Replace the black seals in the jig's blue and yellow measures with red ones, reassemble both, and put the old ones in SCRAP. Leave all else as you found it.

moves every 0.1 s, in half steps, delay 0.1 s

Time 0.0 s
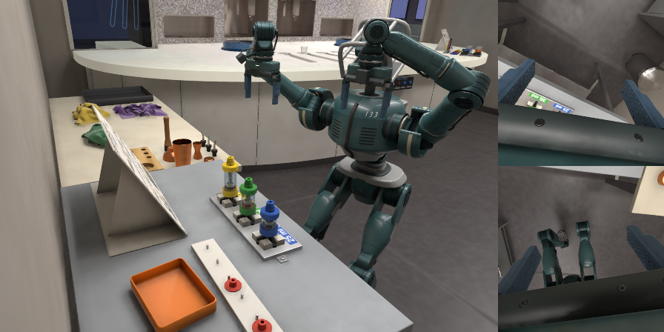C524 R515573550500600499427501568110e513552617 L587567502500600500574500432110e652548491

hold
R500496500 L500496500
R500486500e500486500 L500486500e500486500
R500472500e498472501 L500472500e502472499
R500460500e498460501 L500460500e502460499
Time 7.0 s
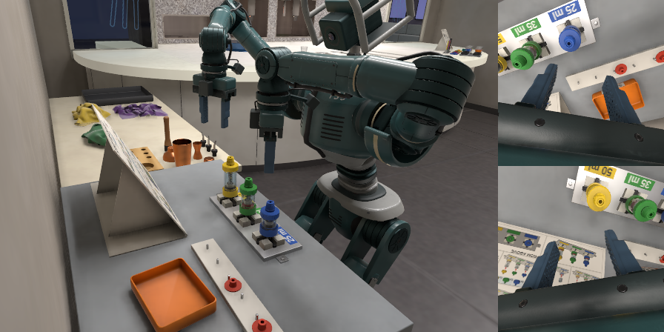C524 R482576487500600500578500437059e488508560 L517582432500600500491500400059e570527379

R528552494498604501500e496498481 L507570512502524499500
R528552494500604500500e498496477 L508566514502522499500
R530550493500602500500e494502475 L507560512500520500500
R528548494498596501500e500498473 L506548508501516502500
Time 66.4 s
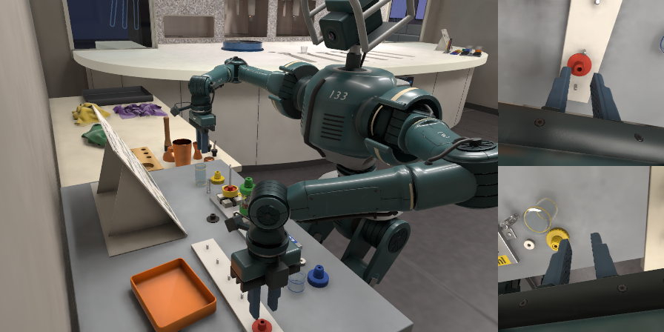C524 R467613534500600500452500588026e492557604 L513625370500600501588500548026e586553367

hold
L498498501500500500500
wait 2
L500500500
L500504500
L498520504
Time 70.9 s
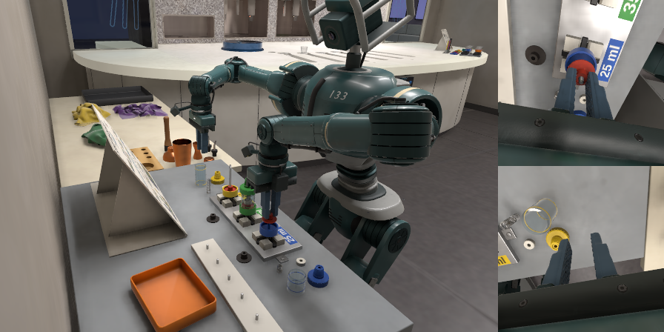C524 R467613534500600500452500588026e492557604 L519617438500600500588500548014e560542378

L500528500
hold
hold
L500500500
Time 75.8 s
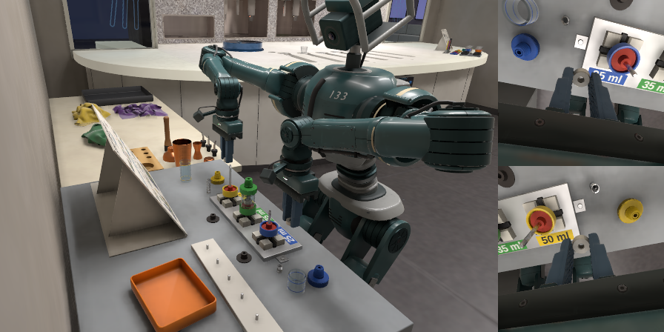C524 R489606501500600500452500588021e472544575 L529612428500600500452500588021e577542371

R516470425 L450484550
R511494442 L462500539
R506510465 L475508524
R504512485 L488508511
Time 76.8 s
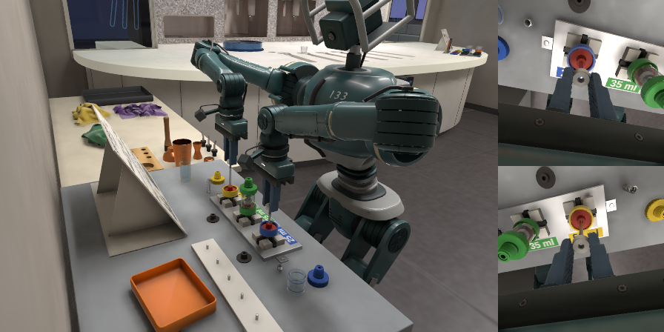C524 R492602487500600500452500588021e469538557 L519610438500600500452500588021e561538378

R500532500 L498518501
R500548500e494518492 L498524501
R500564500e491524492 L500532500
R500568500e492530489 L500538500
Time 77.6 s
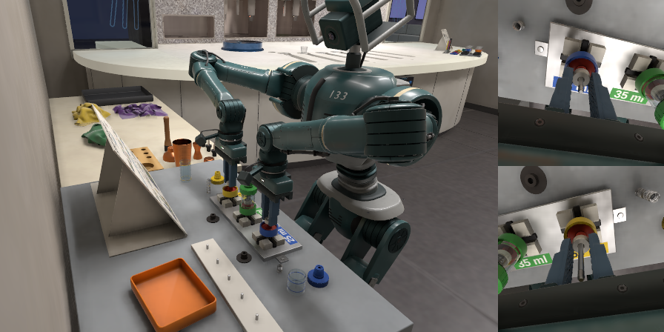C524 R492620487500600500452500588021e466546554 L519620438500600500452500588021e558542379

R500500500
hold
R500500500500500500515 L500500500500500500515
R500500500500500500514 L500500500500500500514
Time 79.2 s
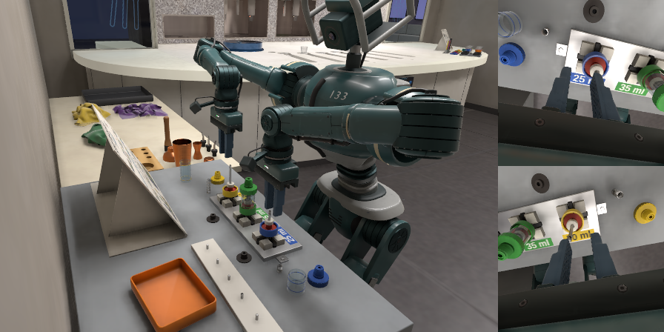C524 R488599491500600500452500588026e470537562 L520609429500600500452500588026e568539375

R454568545 L512564443e537530480
R455582546 L512570446
R460582543 L511568452
R470568533 L510556463
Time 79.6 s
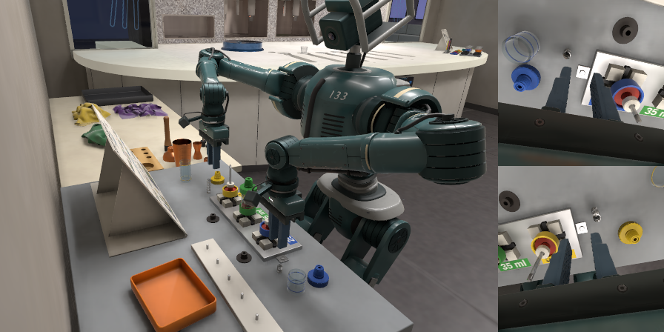C524 R478614501500600500452500588026e471546573 L523623418500600500452500588026e576546371

R478552524 L505542474
R487528512 L502522486
hold
hold
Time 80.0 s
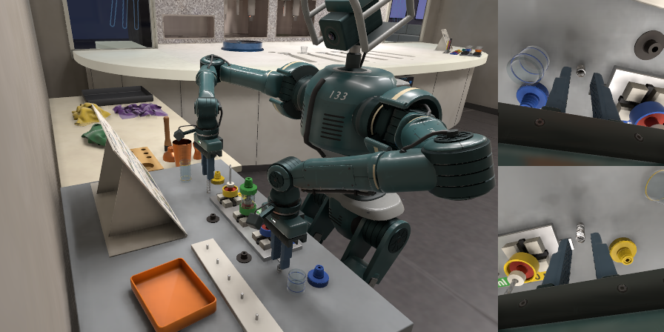C524 R474623505500600500452500588026e472552578 L524631413500600500452500588026e579551369

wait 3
R500498497
Re499492496
hold
hold
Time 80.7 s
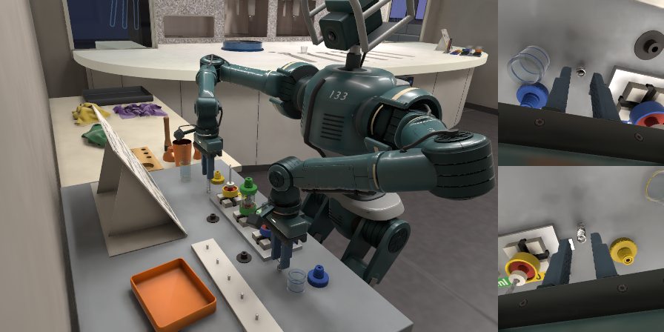C524 R474623504500600500452500588026e472551577 L524630413500600500452500588026e579551369

hold
R501520502 L501512502
R501540502 L501526502
R500540500 L501528502
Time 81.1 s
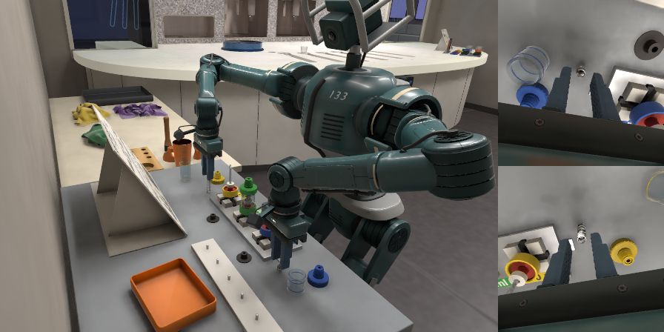C524 R474624504500600500452500588026e472552577 L524631413500600500452500588026e579551369

R499528498 L500522500
R500514500 L500512500
L500504500
hold
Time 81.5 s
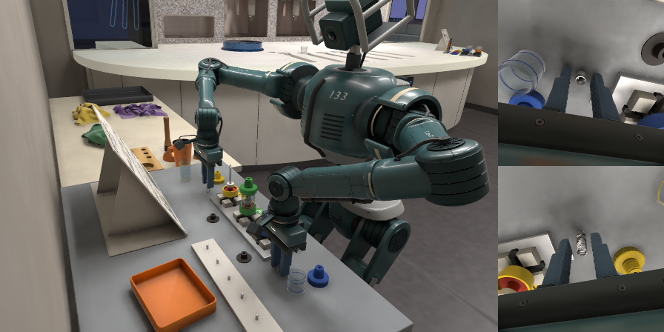C524 R474630504500600500452500588026e471555576 L524636413500600500452500588026e578553369

R500500500500500500482 L500500500500500500482
hold
hold
hold
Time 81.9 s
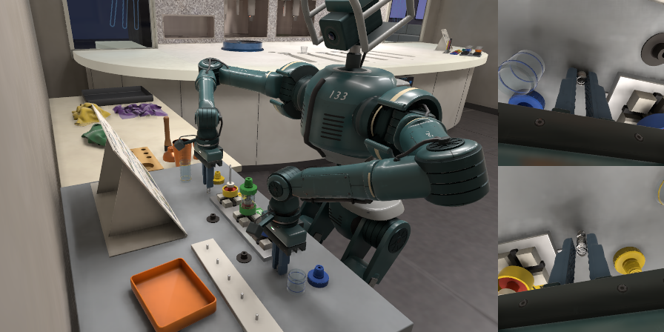C524 R474630504500600500452500588013e471555576 L524636413500600500452500588012e577553369

hold
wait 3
R500474500 L500480500
R502446499 L500456503
R507424492 L499436508e511464502
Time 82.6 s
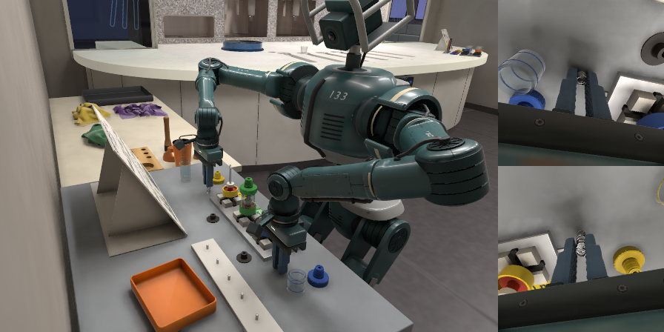C524 R474629504500600500452500588012e471554576 L524635413500600500452500588012e578553369

R514414485e503460490 L498426517
R522412476e500454480 L493424528
R532416469e497454470 L490430540
R540424460e494456459 L489440556
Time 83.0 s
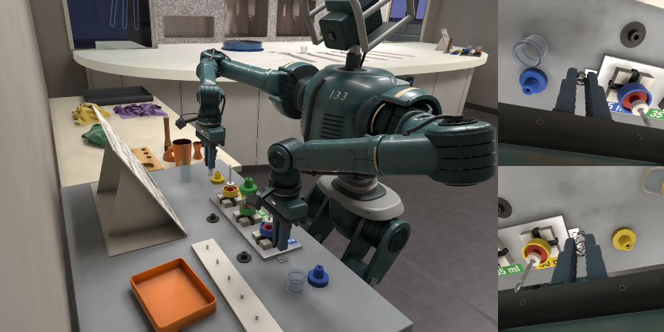C524 R477611501500600500452500588012e472546575 L523620417500600500452500588012e578545370

R545432454 L486452565
R550448450 L486470571
R548466451 L484484569
R537490462 L488500554
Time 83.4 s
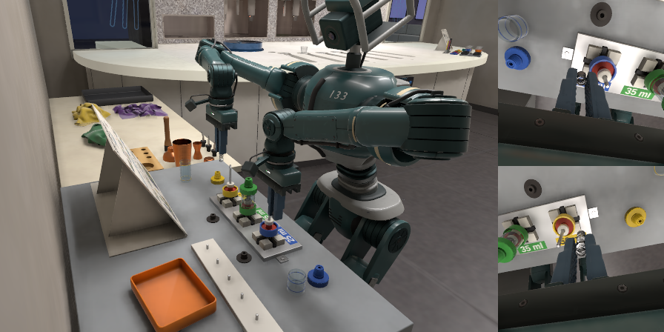C524 R487597492500600500452500588012e471537565 L521609430500600500452500588012e569538375

R522506479 L492508533
R510510490 L496508518
R503504498499500498500
hold
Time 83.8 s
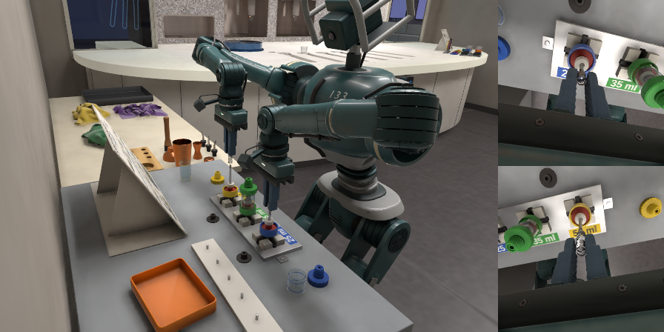C524 R492596487500600500452500588012e470535557 L519610438500600500452500588012e561537379

R500500500
hold
hold
R500506500 L499506498
R500514500 L499510498
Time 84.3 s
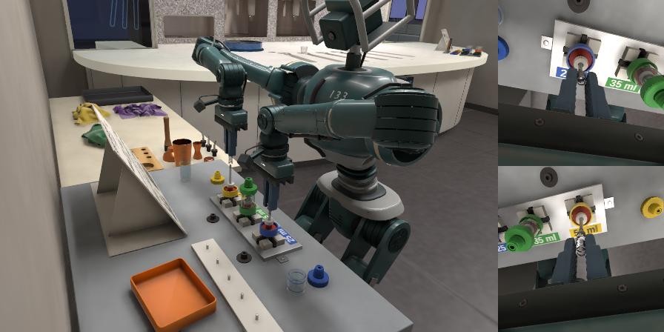C524 R492596487500600500452500588012e470535558 L519610438500600500452500588012e561537379

R499528498 L500514500
R499540498e495510494 L502518499
R500554500 L502526499
R500558500 L500528500
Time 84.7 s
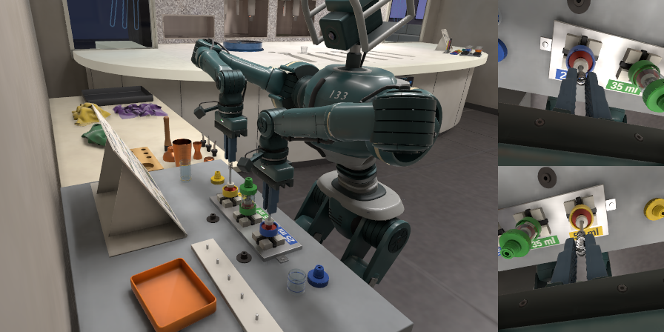C524 R492602486500600500452500588012e469537557 L519613438500600500452500588012e560538379

R501548502 L500522500
R501530502 L500516500
R500514500 L500508500
hold
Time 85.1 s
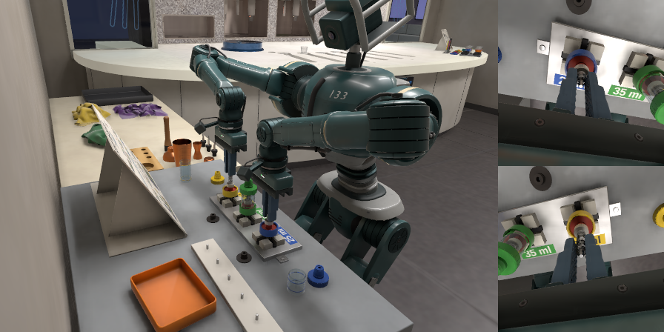C524 R492612487500600500452500588012e467542556 L519617438500600500452500588012e559541379

hold
hold
R500502500500500500514 L500502500500500500514
hold
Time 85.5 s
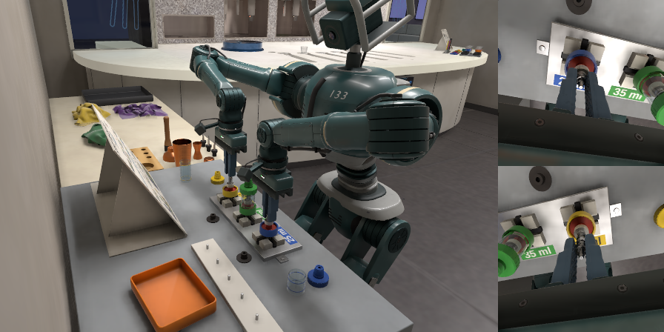C524 R492612487500600500452500588012e467542555 L519618438500600500452500588012e559541379

hold
hold
R500482500 L500484500
R500454500 L499458498
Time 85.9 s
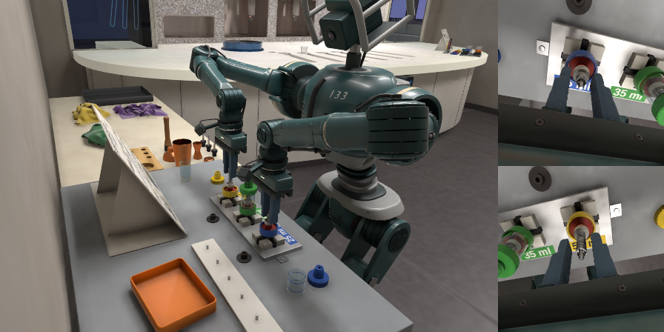C524 R492612487500600500452500588026e467542555 L519618438500600500452500588026e559541379

R494438505501500502524 L503446488500500500524
R486444515 L510452473
R472464533e514488549 L518470447
R456492555e517506572 L524494422
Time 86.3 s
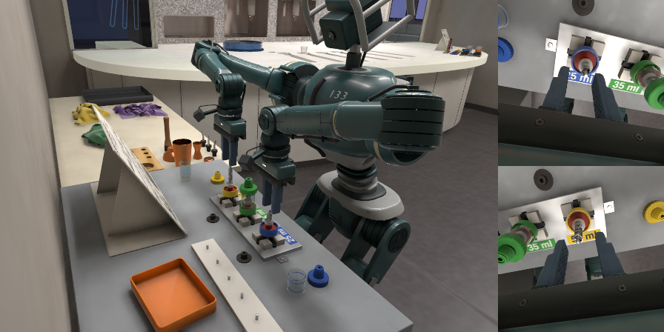C524 R491601488500600500452500588040e469538559 L520609435500600500452500588035e564537377

R444518572 L530516407
R437538580 L531534404e589532468
R437550580 L531546404
R438556577 L529554408
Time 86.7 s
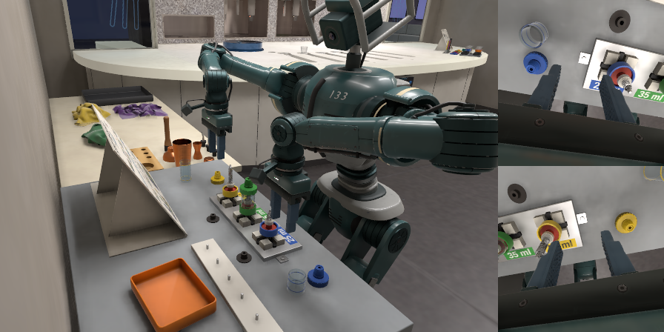C524 R480604502500600500452500588050e473543576 L526611417500600501452499588050e582543370

R446554568 L525556424
R456544555 L519554446
R472530536 L512538469
R486514515 L505518486
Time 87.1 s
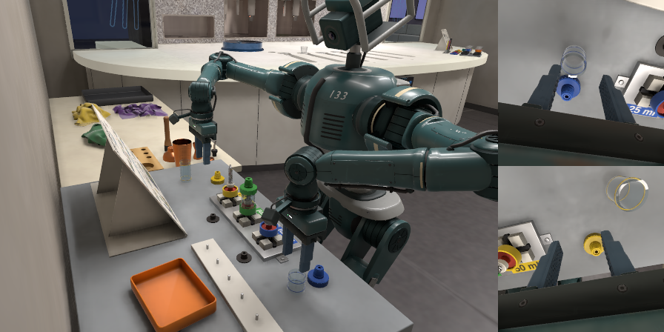C524 R469615516500600500452500588050e479551590 L531622401500600501453499588050e596551367

hold
hold
hold
R494492505
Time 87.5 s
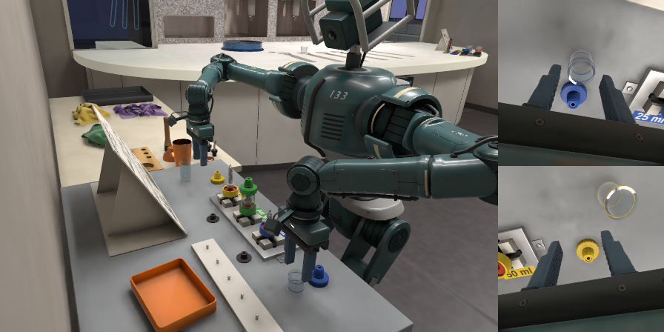C524 R467617518500600500452500588050e480553591 L531624399500600500452500588050e597552367

R484484509
R461492522
R442504533
R442512533
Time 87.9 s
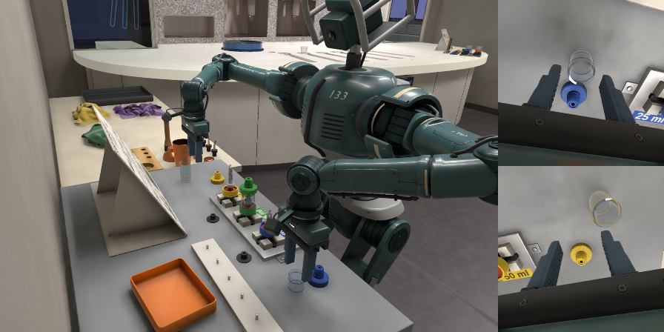C524 R461615521500600500452500588050e481553592 L531624399500600500452500588050e597552367

R452512526
R474508515500500500500
Re501496502
hold
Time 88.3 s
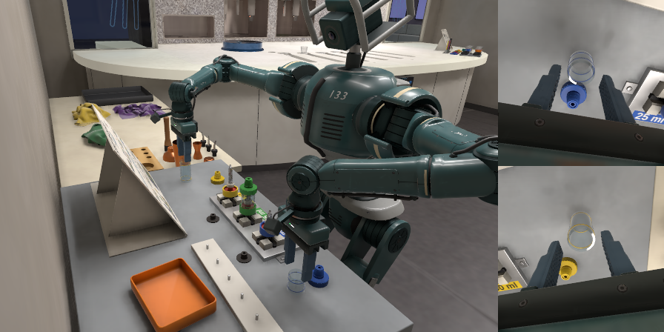C524 R453617526500600500452500588050e482554594 L531624399500600500452500588050e597552367

hold
hold
hold
R499522498 L500520500
R499542498 L501538502
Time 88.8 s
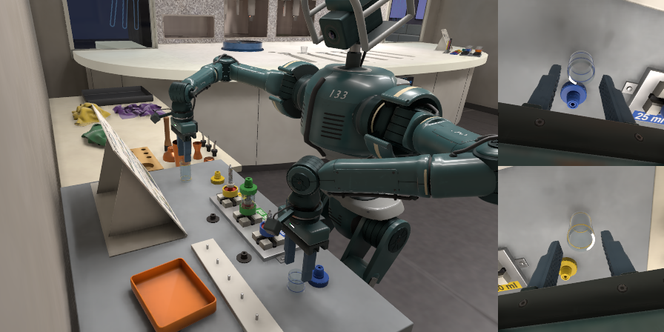C524 R453617526500600500452500588050e482554594 L531624399500600500452500588050e597552367

R500544500 L501542502
R502530499 L500532503
R500516500 L501518502
R500506500
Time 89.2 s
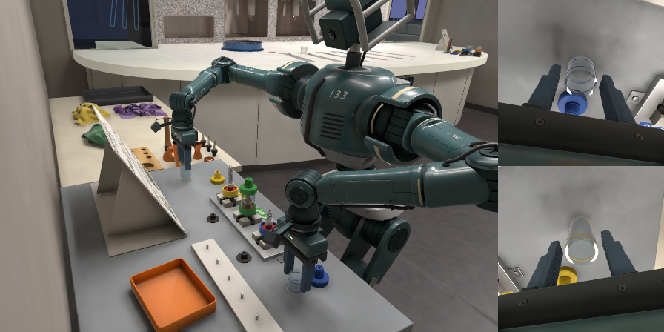C524 R453625526500600500452500588050e481556593 L531632399500600500452500588050e595554367

hold
R501500502500500500460 L500500500500500500460
R501500502500500500460 L500500500500500500460
R500500500500500500464 L500500500500500500460
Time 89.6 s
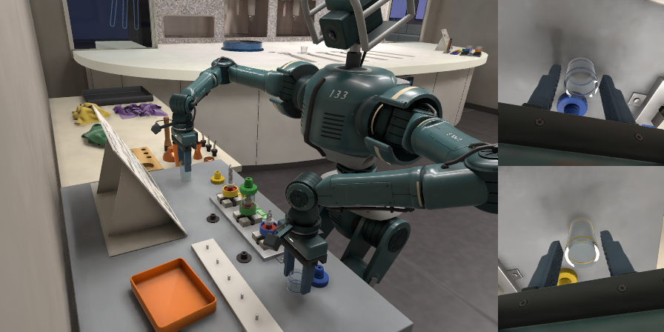C524 R453626526500600500452500588044e481556593 L532633399500600500452500588048e595554367

hold
hold
hold
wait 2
R503468498 L498478501
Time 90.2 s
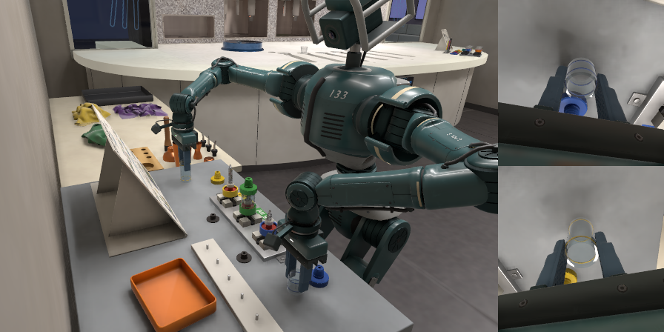C524 R453626526500600500452500588036e481556593 L532633399500600500452500588036e595554367

R507434492 L498456507
R522414479e500470493 L493438520e491472504
R537410462 L488434537
R549416448 L481436552
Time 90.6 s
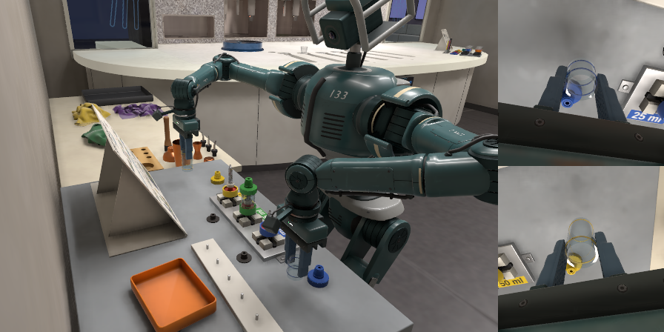C524 R456612523500600500452500588036e481553593 L530623402500600500452500588036e595551367

R559426438 L480444563
R567440432 L477452570
R572448429e477454442 L475458574500498500500e433460520
R573456428e478452434 L473464578
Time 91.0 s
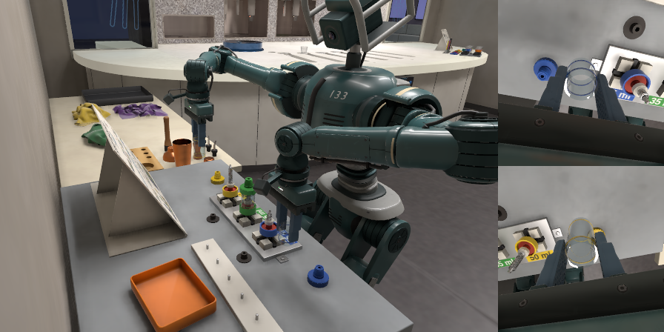C524 R469597510500600501452499588036e477545585 L526612416500600500452500588036e585545369

R574464425e480452427 L473468578
R577474422 L475478576
R574484425 L477488570
R558498441 L484502552
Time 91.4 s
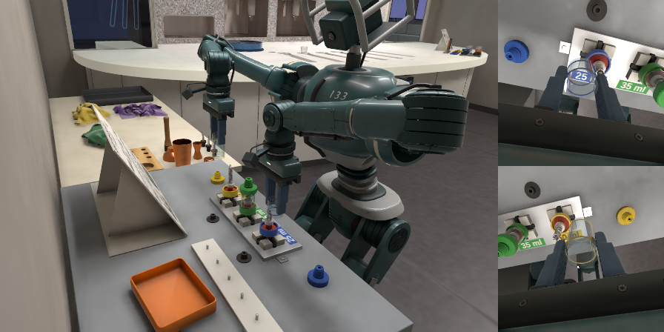C524 R485590494500600501452499588036e473535569 L521606432500600499452501588036e569537375

R538510461 L491510532
R520510480 L495508514
hold
hold
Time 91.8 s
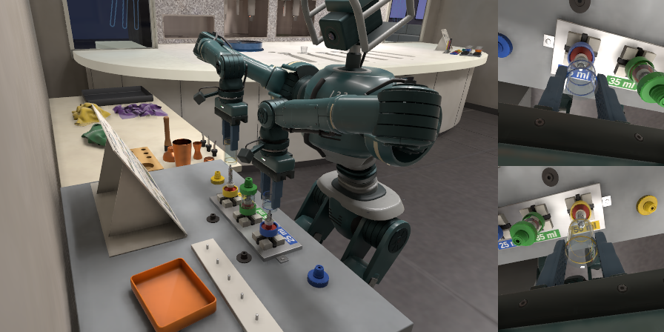C524 R492591486500600500452500588036e471532558 L519607438500600499452501587036e561536379

hold
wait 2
R498502501
hold
hold
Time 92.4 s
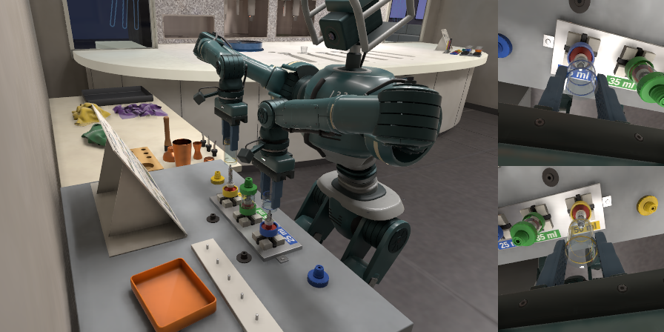C524 R492591487500600500452500588036e471532558 L519607438500600500452500588036e561536379

hold
R500504500 L500506500
R500512500 L500510500
R500524500 L500516500
R500536500e496508498 L500520500
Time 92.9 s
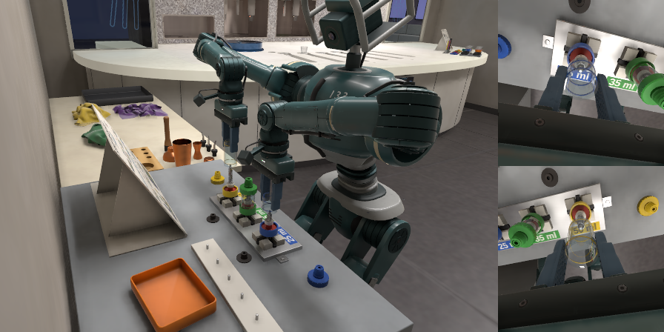C524 R492593487500600500452500588036e471533558 L519608438500600500452500587036e561536379

R500552500 L500530500
R500564500 L500540500
R500566500 L500542500
R500558500 L500536500
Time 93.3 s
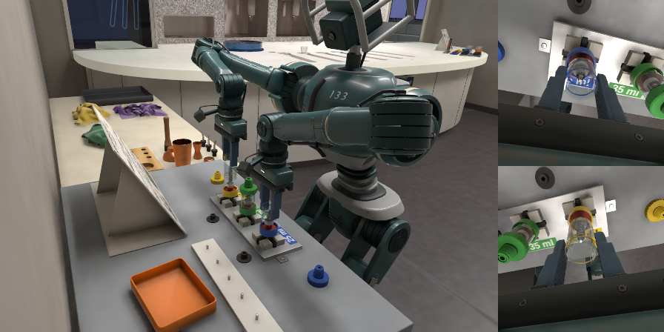C524 R492605487500600501452500588036e469536556 L519615438500600500452501588036e559540379

R500542500 L500524500
R500526500 L500516500
R500512500
R500504500
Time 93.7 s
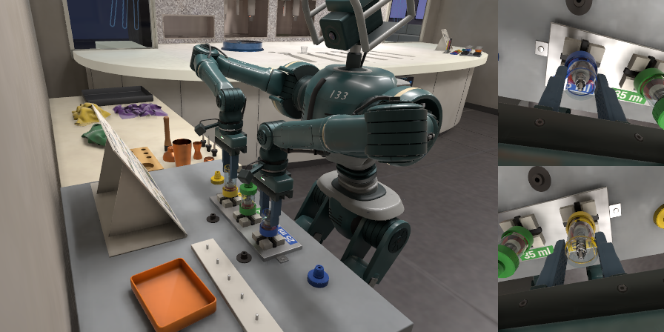C524 R492613487500600500452500588036e467541555 L519619438499600499452500587036e558542379

hold
hold
L500494500e503490500
L500476500e509482498
L500460500e512480499
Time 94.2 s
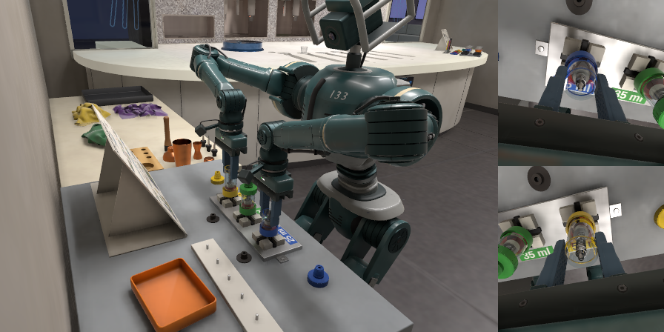C524 R492613487500600500452500588036e467542555 L519619438500600500452500587036e558542379

L500456500e511476502
L499456498
L499458498
L500474500
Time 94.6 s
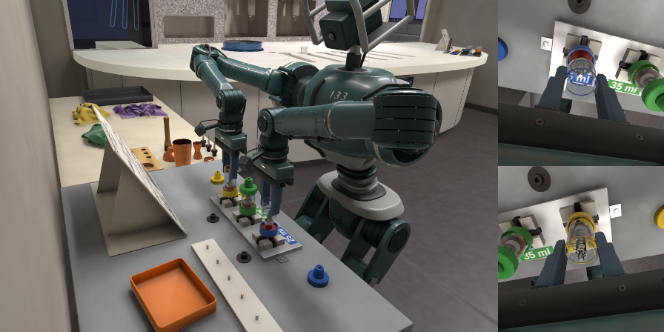C524 R492613487500600500452500588036e467541555 L519610438500600500452500588036e561537379

hold
hold
hold
L500506500
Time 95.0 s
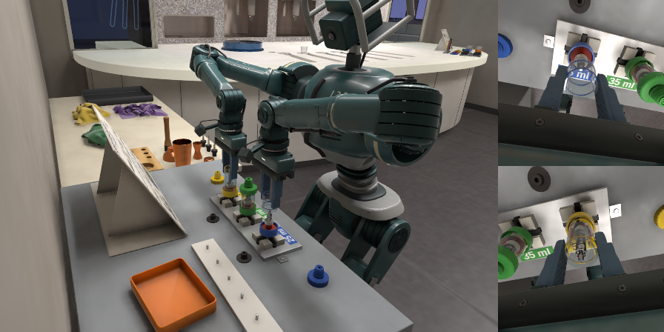C524 R492613487500600500452500588036e467541555 L519607438500600500452500588036e562535379

L500514500
L500526500
L500534500
L501544502
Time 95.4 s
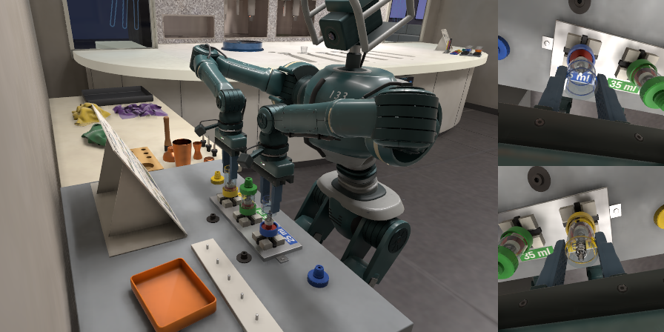C524 R492613487500600500452500588036e467541555 L519611438500600500452501587036e561537379

L501550502
L500540500
L500526500
hold
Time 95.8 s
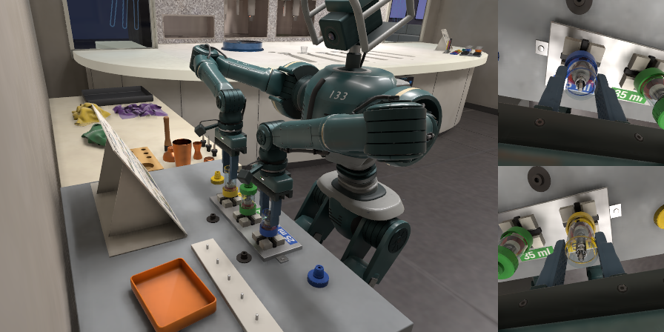C524 R492613487500600500452500588036e467541555 L519619438500600500452500587036e558542379

hold
L500502500
hold
R500500500500500500515 L500502500500502500514
R500500500500500500514
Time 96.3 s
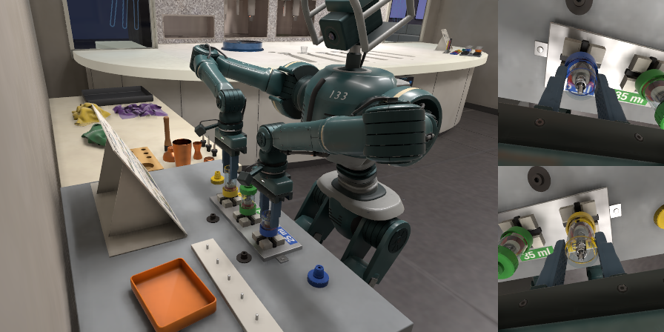C524 R492613487500600500452500588036e467541555 L519620438500600500452500588036e558542379

hold
hold
R500496500 L500494500
R500472500 L499474498
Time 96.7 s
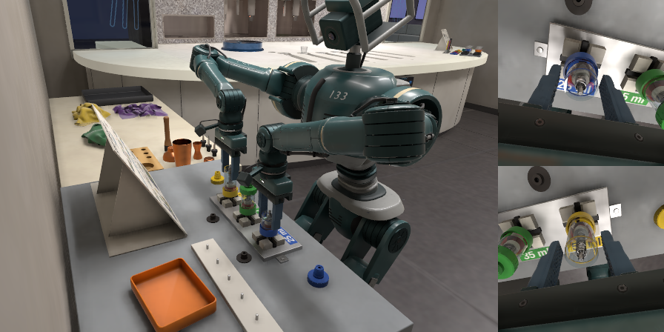C524 R492613487500600500452500588050e467541555 L519620438500600500452500588050e558543379

R498448501500500500509e510470510 L500452497501500502509
R497440510 L505444494
R494450522 L510450487
R486474545 L521468472
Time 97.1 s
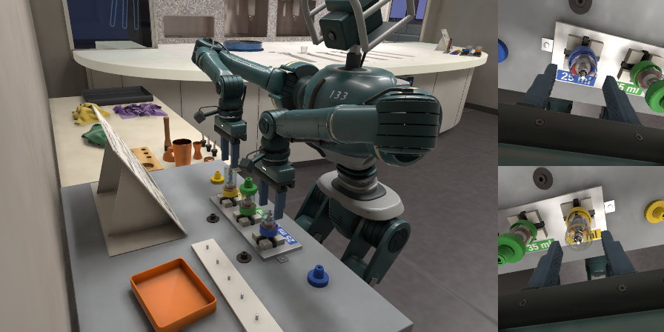C524 R492602488500600500452500588050e469537557 L519611437499600500452500588059e561539378

R478496567 L535488456e562500473
R474520582 L548510441e577512470
R472538589 L555528434499500498500
R473552588 L556540431
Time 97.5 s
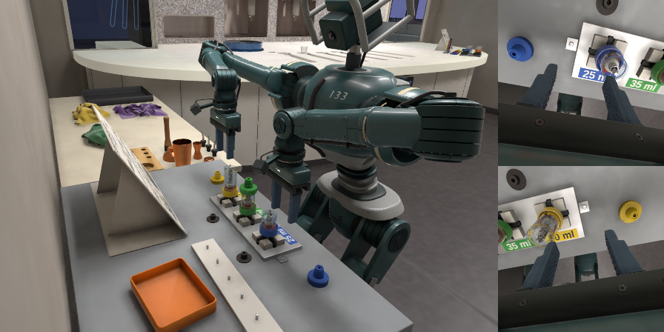C524 R487603503500600500452500588059e473540573 L528610427499600500452499588059e574539373

R474560585 L554546432
R476568578 L554550435
R479572568 L552550439
R486564548 L540542450
